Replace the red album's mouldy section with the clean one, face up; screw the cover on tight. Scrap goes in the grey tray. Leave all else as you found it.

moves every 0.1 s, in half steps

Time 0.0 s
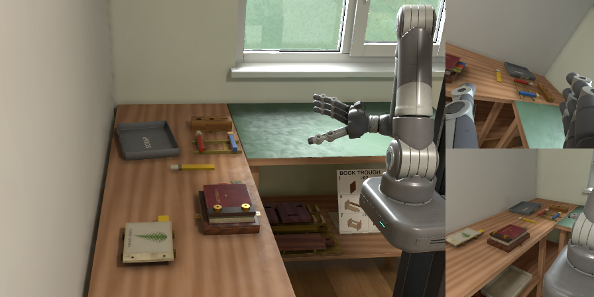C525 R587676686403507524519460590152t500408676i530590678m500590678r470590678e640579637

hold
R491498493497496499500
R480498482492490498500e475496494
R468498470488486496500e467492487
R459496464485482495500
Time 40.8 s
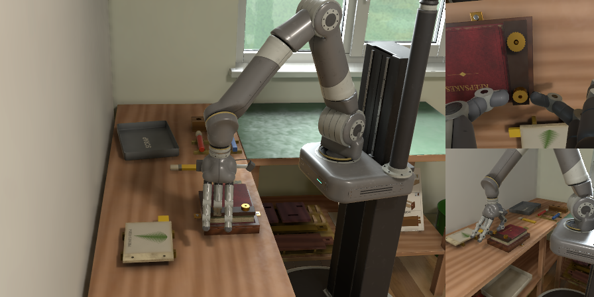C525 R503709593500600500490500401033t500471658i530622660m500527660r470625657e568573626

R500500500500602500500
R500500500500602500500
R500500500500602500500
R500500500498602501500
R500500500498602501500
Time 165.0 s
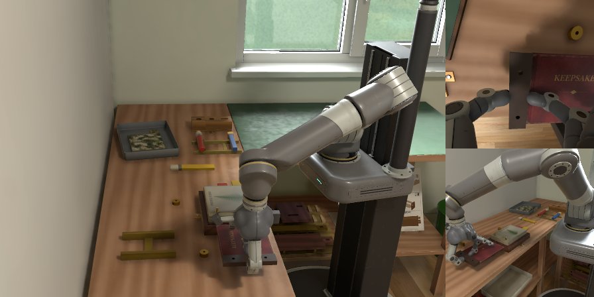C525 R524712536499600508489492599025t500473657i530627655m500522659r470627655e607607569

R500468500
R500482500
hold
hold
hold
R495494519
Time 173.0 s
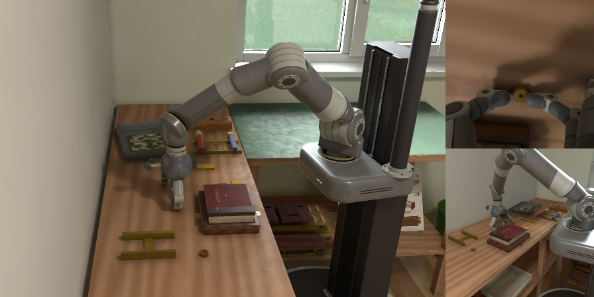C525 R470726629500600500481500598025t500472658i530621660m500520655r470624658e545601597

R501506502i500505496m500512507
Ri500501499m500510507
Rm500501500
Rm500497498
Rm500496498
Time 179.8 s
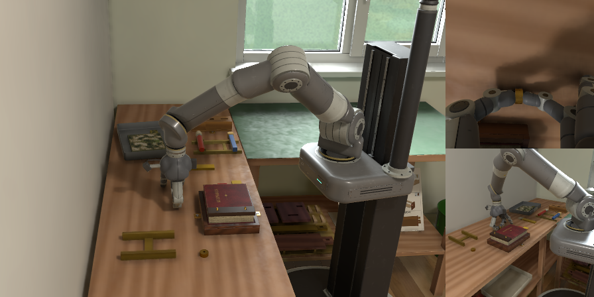C525 R469726629499600505481495598007t500482657i530609670m500513659r470608670e546603594

R493496500m500496499r500493504
R483492499t500502499i500502499m500497499r500494503
R473494498t500501499i500504497m500498498r500498501
R469498495i500505496m500498499r500503498
R467500496i500507495m500498499r500508495
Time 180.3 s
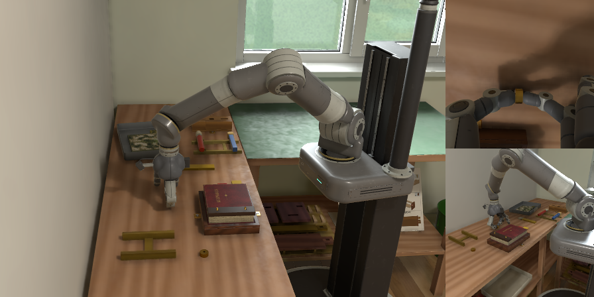C525 R463725628499600505481495598008t500482658i530610669m500514660r470604672e543605595

R468500498t500501500i500508494r500510494
R476504498i500508493r500509494
R483506499i500506495m500498499r500507495
R492504498r500505497
Ri500506495m500499499r500504497
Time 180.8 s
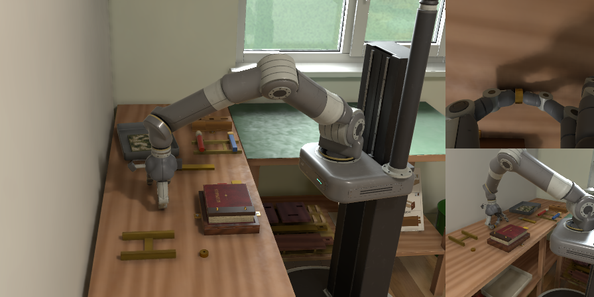C525 R458726628499600505481495598009t500481658i530615665m500514660r470617664e539608595

hold
Rr500503497
Ri500503498r500505496
Rt500501500i500501499m500499500r500504497
Rt500499500i500499500m500501500r500502499
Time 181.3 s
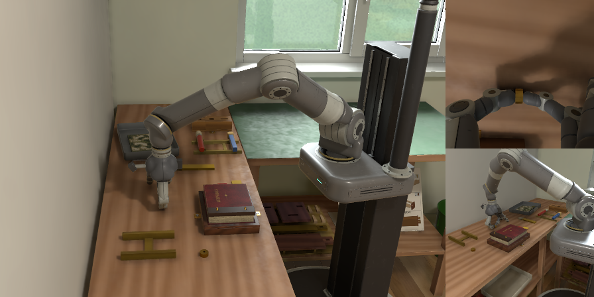C525 R458726628499600505481495598009t500482658i530618663m500514660r470616664e539608595

Rt500497500m500502500
Rt500496500m500504500
Rt500495500m500505500
Rt500488501i500505497m500512500r500504497
Rt500490500i500506495m500511500r500506495
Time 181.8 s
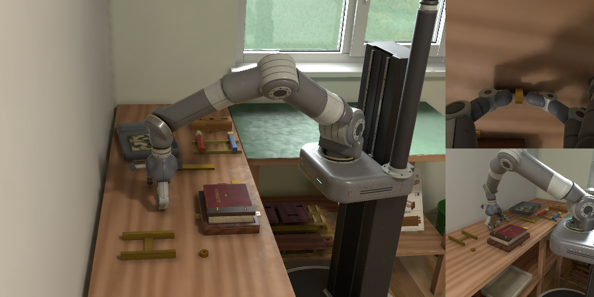C525 R458726628499600505481495598026t500474658i530619662m500523660r470618663e539608595

Ri500506495r500506495
Ri500504496m500504500r500504496
Rt500499500i500503497r500503497
Rr500503497
Rr500505496
Ri500501500
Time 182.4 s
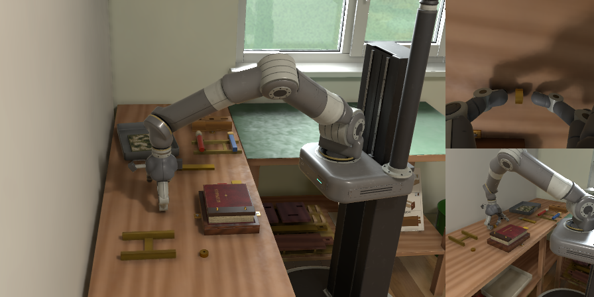C525 R458726628499600505481495598037t500469658i530624657m500529660r470622660e539608595

hold
Rr500501499
hold
R500498500
R500490500498496501500
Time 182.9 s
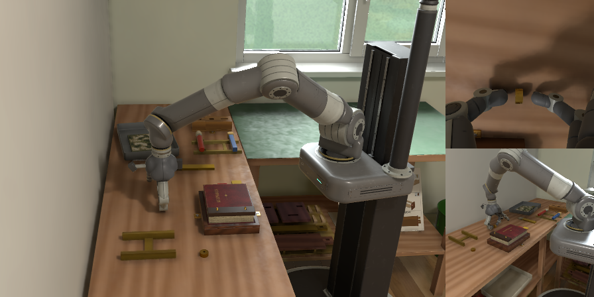C525 R458726628499600505481495598037t500469658i530625657m500529660r470625657e539608595

R500482500497488499500
R500484500493466500500e500478523
R498492501489444502500
R499494503488436503500
R500494500488434503500
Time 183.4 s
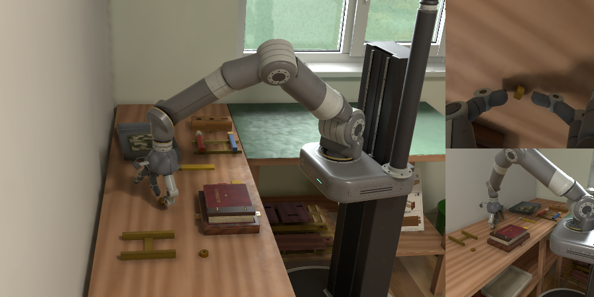C525 R458723628498600496440502580037t500469658i530625657m500529660r470625657e539601604

R500496500489434504500
R500498500488434507500
R500496500487434510500
R501496502488436512500
R501496502489436513500
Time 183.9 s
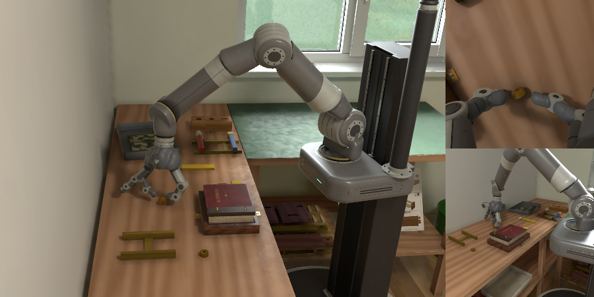C525 R458722627496598483404501528037t500469658i530625657m500529660r470625657e537594620

R500498500489436516500
R500498500489436516500e496490547
R500498500490440515500
R500498500495464510500
R500498500498488504500
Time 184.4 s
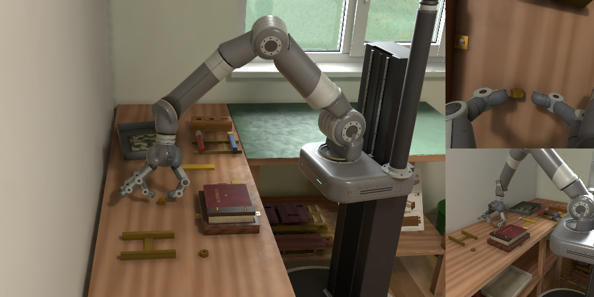C525 R458721627494596473403489481037t500469658i530625657m500529660r470625657e536591632

hold
hold
R501506502
R503514501
R502516499
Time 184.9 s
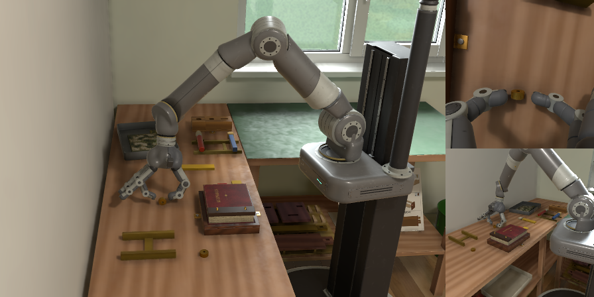C525 R458724627495596473403489481037t500469658i530625657m500529660r470625657e535592632

R502516499
R502514499
R500514500
hold
R500502500
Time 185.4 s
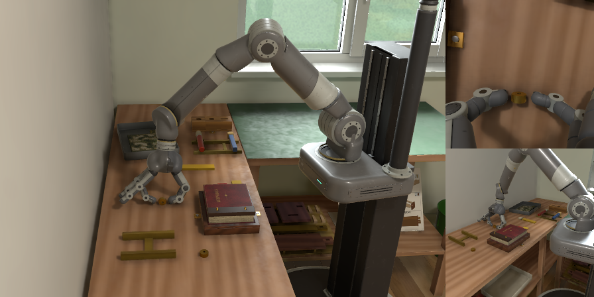C525 R458727627495596473403489481037t500469658i530625657m500529660r470625657e533593632

hold
hold
Rt500505500m500495500
hold
Rt500505500m500495500
Rt500503500m500495500
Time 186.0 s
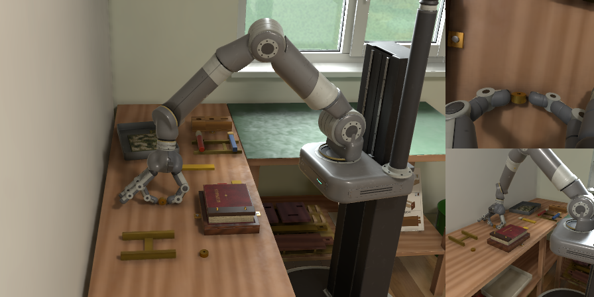C525 R458727627494596473403489481027t500473658i530625657m500524660r470625657e534593632

Rt500503500m500496500
Rt500503500
Rt500503499m500498500
Rt500500499m500498499r500499501
Rt500502498i500497502m500494498r500496504
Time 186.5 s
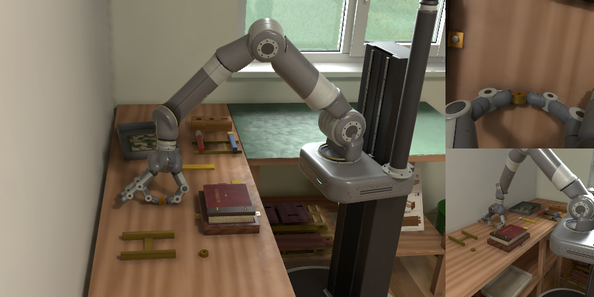C525 R458727627494596473403489481021t500476658i530624657m500520660r470625657e534593632

Rt500504498i500493506m500491496r500493506
Ri500492506m500491496r500492507
Rt500506498i500492506m500492497r500490508
Rt500505498i500492506r500492506
Rt500504498i500492505m500495498
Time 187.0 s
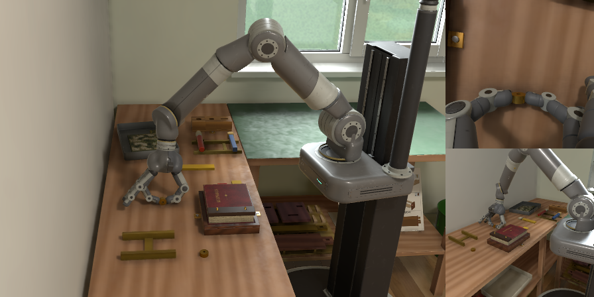C525 R458727627495596473403489481018t500477657i530613666m500518659r470612668e534593632

Rt500503499i500492505m500496499r500496503
Ri500506496r500502498
Ri500506496m500495498r500502498
Ri500506496
Ri500506495r500503498
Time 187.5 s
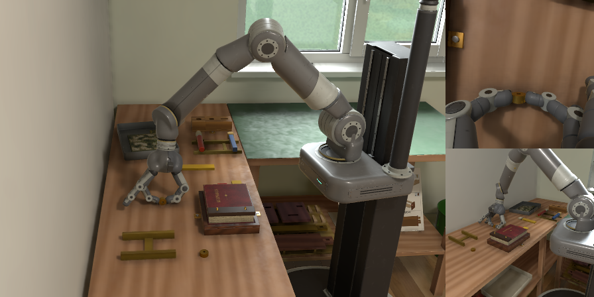C525 R458726627494596473403489481018t500477658i530615665m500518660r470607671e534593632

Rr500503498
Ri500506495
Ri500506495
hold
hold
hold
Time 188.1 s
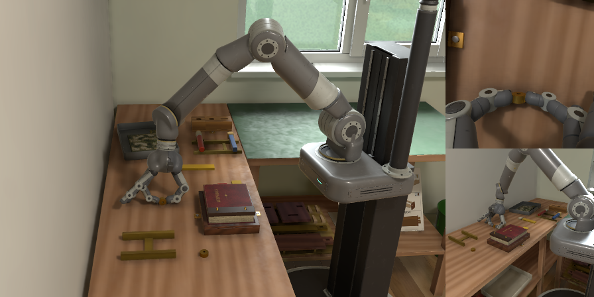C525 R458726627494596473403489481018t500477658i530624658m500518660r470608671e534593632

R500498500503500501500
R500496500505500501500
R500496500514502503500
R500496500523502503500
R502498499530502503500
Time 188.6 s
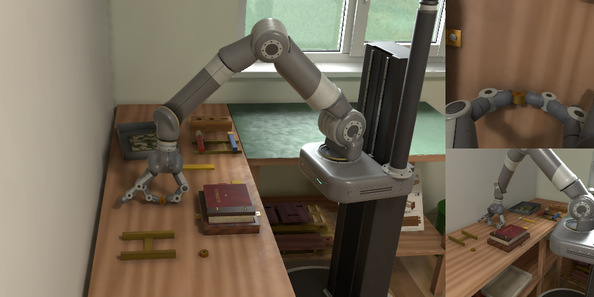C525 R458726627493598482402489481018t500477658i530624657m500518660r470608671e536592626

R502500499534504505500
R502500499535504507500
R499498498536504506500
R499500498536504506500
R499500498536502506500
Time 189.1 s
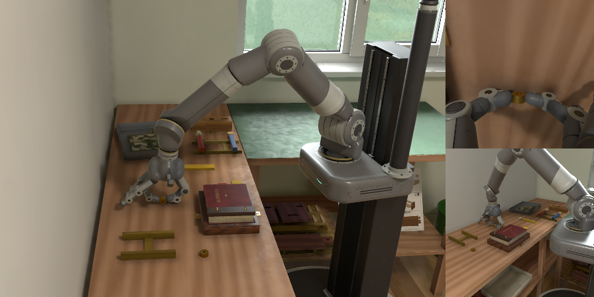C525 R458726628487598514402490481018t500477658i530624657m500518660r470608671e543596606

R500498500537502508500
R499500498537504508500
R501502497535504507500
R499502498533502504500e529566420
R500500500527502502500
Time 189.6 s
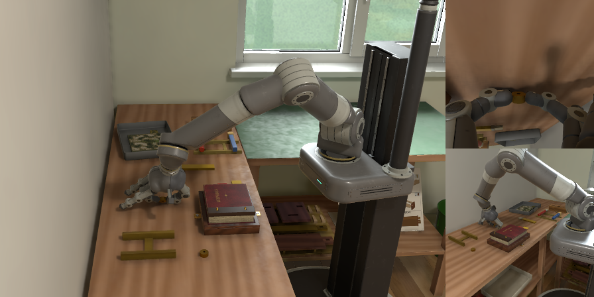C525 R458726628482588545402490481018t500477658i530624657m500518660r470608671e551610583

R500502500521502504500
R500504500
R500504500
hold
hold
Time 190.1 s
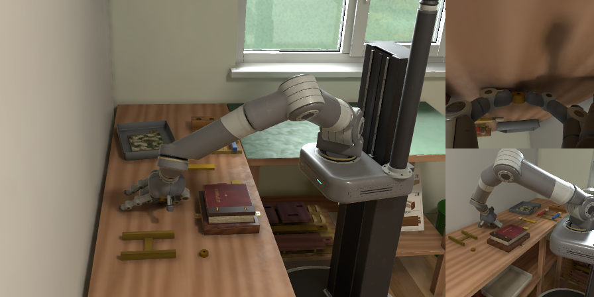C525 R458726628481583553402490481018t500477658i530624657m500518660r470608671e553616577

hold
Rt500501500i500501499m500497499r500501499
R501500502t500501500i500501500m500499500r500501500
Rt500498500m500502500r500501500
R500500500t500497500i500499501m500503500
Rt500496499i500499501m500504499
Rt500492500i500501499m500509500r500504497
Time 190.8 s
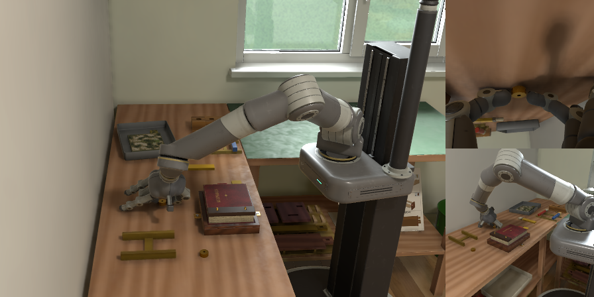C525 R458726628481583553402490481025t500473658i530623658m500522660r470607671e553616577

Rt500495500r500511492
Ri500501499r500510493
Ri500501499r500507495
Rr500509492
Ri500502498r500506495
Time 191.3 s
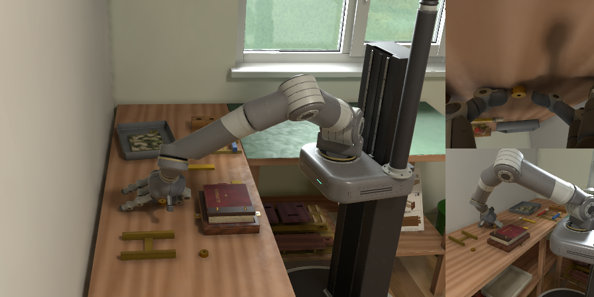C525 R458726628481583553402490481037t500469658i530623659m500529661r470618663e553616577

Rr500505496
Rr500505496
Rr500504496
Rr500503497
Rr500503497
Rr500505496
R500496500497500499500
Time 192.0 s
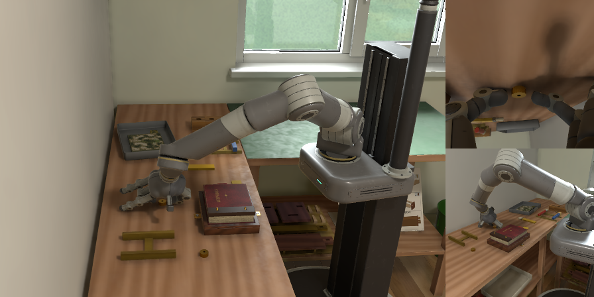C525 R458726628481583553402490481037t500469658i530623659m500529661r470623658e553616577

R500490500491500496500r500503497
R500488500481500492500
R502492499472498489500
R500494500468498489500
R499496498468498489500
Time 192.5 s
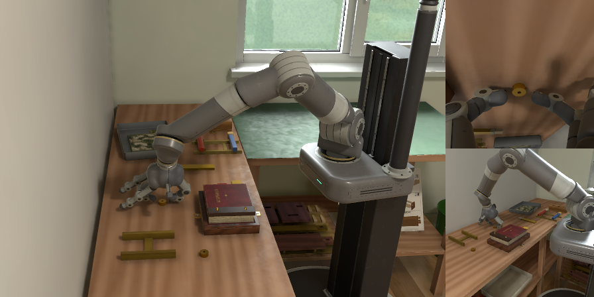C525 R458724628488594533402494481037t500469658i530623659m500529661r470625656e548605590

R500496496467498487500
R501496497467500487500
R500498500465500488500
R500498500465498488500
R500498500474500492500
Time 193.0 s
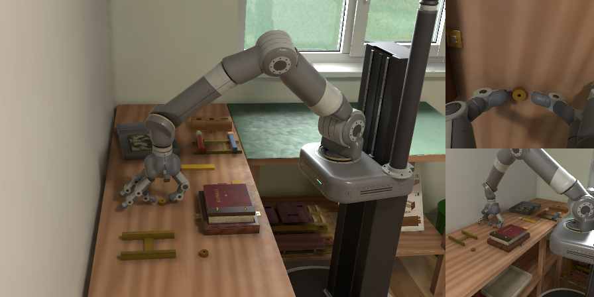C525 R458724626499600504402500480037t500469658i530623659m500529661r470625656e539597611

R500498500486500497500
hold
hold
hold
R500502507
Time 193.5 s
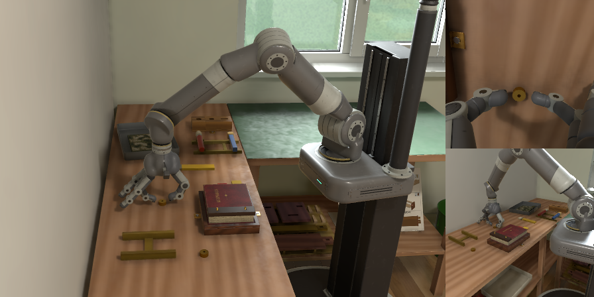C525 R459724626500600500402500480037t500469658i530623659m500529661r470625656e538596614

R498506513
R499510510
R499512503
R500512500
R500510500
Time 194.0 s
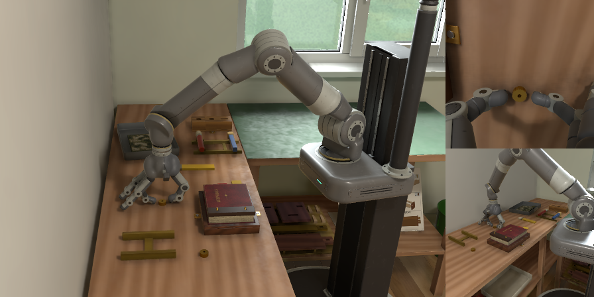C525 R458727628500600500402500480037t500469658i530623659m500529661r470625656e536597615

R500506500
hold
hold
Rt500504500i500502498m500495499
Rt500505500m500494499
hold
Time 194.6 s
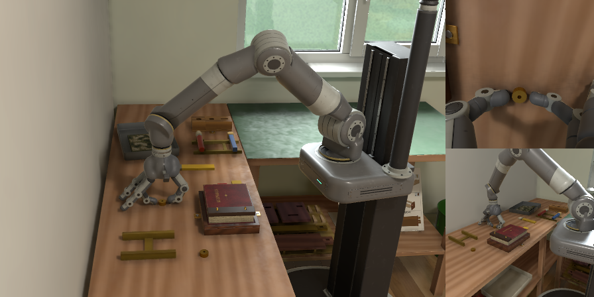C525 R458727628500600500402500480029t500472658i530622659m500525660r470625656e536598615

Rt500503500m500495500
Rt500503500m500495500
Rm500495500
Rt500503500m500495500
Rt500504500m500495500
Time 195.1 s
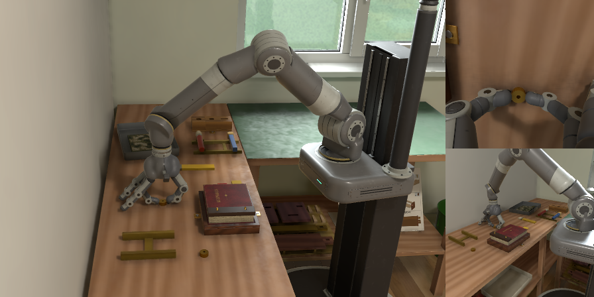C525 R458727628500600500402500480020t500475658i530622660m500519660r470625656e536598615

Rt500502499m500495498r500499501
Rt500509495i500499500m500485491r500494505
Rt500516490i500496504m500475483r500493506
Rt500518489i500493506m500473482r500493506
Rt500519490i500493505m500472482r500492506
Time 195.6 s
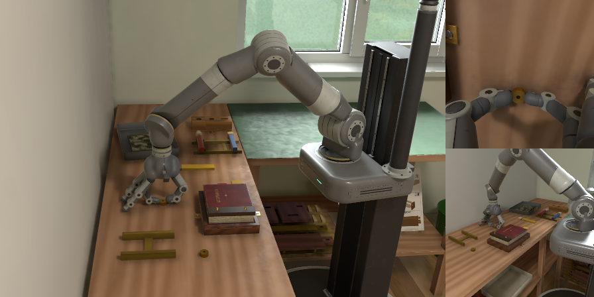C525 R458727628500600500402500480017t500477657i530616664m500517659r470618662e536598615

Ri500493505m500471482r500492506
Ri500493505r500492506
Ri500492505m500471481r500492505
Ri500492505r500492505
Ri500507494r500507494
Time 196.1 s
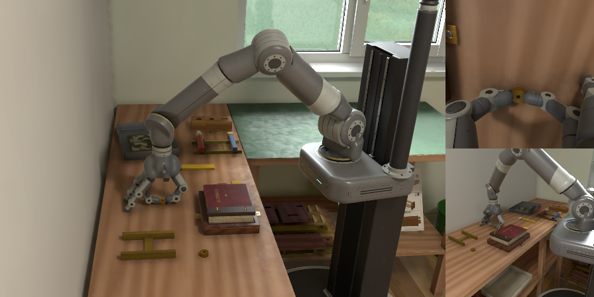C525 R458727628499600500402499480016t500478658i530610669m500517660r470610668e536597615

Ri500516487r500516487
Ri500516487r500516487
Ri500509492
Ri500502498r500503498
Ri500499501
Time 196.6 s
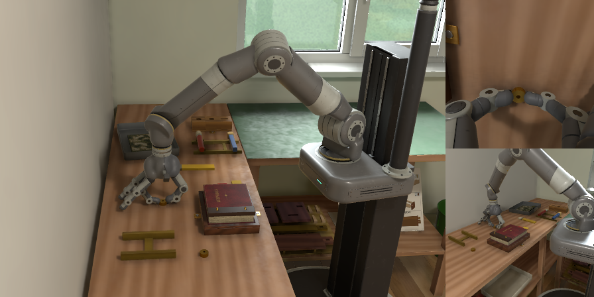C525 R458727628500600500402500480016t500478658i530625656m500517660r470627655e536598615

Ri500497503
hold
hold
hold
R500482500
R500460500
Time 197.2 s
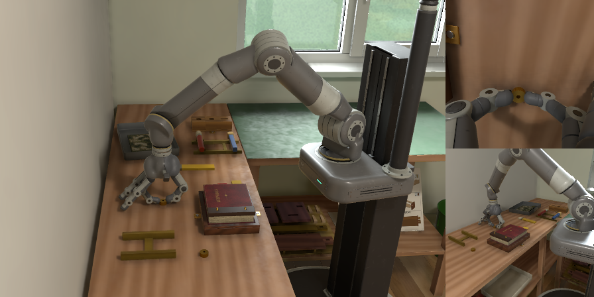C525 R458726628500600500402500480016t500478658i530622659m500517660r470626656e536597615

R501436502
R501422502
R503418498502496499500e534470503
R512424493502484499500e536468506
R537448480500452500500e545460517
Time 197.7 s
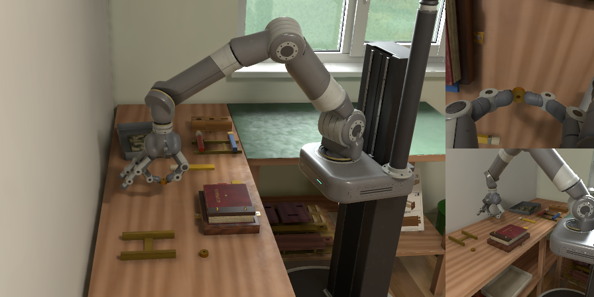C525 R460706627499600500403500475016t500478658i530622659m500517660r470626656e546588617

R563476469499420498500
R575492462502404499500
R577496461502402499500
R577496461501404497500
R575496462501404497500
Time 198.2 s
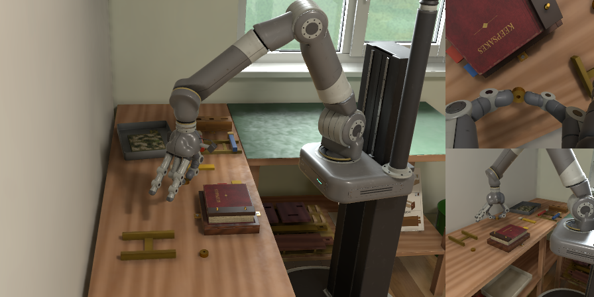C525 R480702617500600500457500409016t500478658i530622659m500517660r470626656e561576626

R575496462500402500500
R576496464500402500500
R576496464501404497500
R575496462501404497500
R577496461499402498500
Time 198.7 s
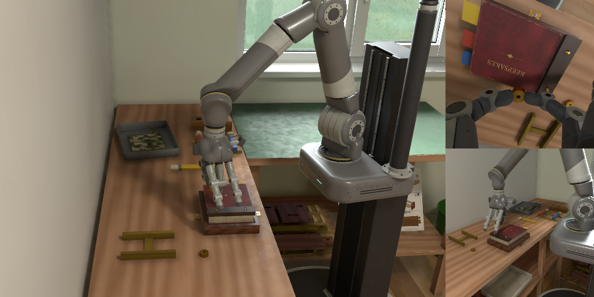C525 R501701607500600500549500413016t500478658i530622659m500517660r470626656e574570634

R577496461500402500500
R575496462500404500500
R572496464501408497500
R558496472501426497500
R540498478499446498500
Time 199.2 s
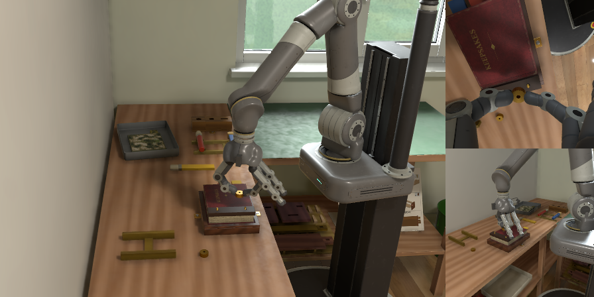C525 R521700597500600500598500483016t500478658i530622659m500517660r470626656e584567638

R521498488499472498500
R507500496500492500500
hold
hold
R501512502
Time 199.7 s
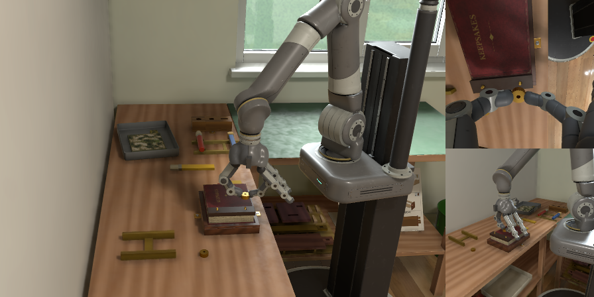C525 R524700596500600500600500496016t500478658i530622659m500517660r470626656e586567639

R501526502
R503534501
R503534501
R503526501
R500518500
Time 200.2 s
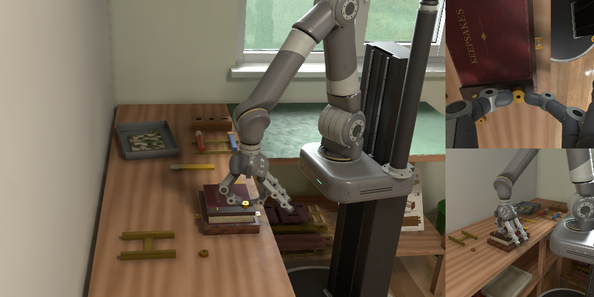C525 R524708596500600500600500495016t500478658i530622659m500517660r470626656e581568636

hold
R500502500
hold
hold
R500502500499542498500
R500502500499582498500
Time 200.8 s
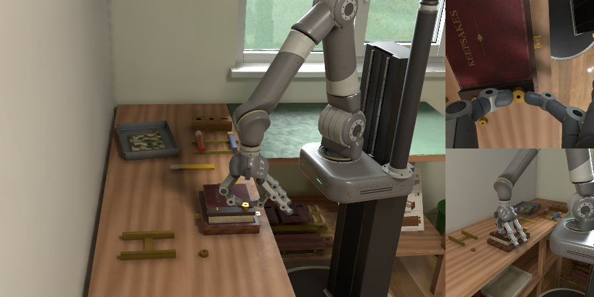C525 R524709596500600500598500482016t500478658i530622659m500517660r470626656e580568635

R500502500500596500500e504500488
R500502500500598500500
R500502500499596498500
R500502500499598498500
R500502500500598500500
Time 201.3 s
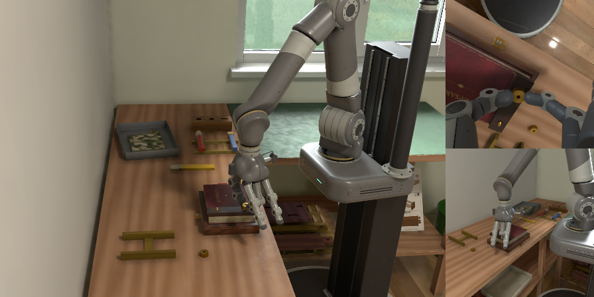C525 R524709595500600500545500411016t500478658i530622659m500517660r470626656e581568633

R498502501500598500500
R498502501499596498500
R498502501499596498500
R498502501500598500500
R499502503500598500500
